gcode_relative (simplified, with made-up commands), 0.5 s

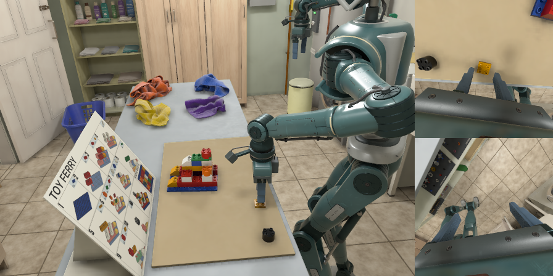R 346 -333 249, 0 0 -100, 0 -100 0, 110. L 187 473 52, 1 -1 -100, 45 -89 1, 44. Base. Camera -108 1189 644, 48 -74 -47, -85 -52 -5

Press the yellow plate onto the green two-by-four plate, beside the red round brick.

T2 G91 G1 X0.3 Y0.9 Z-27.7 A0.0 B0.0 C-1.0 S43.7
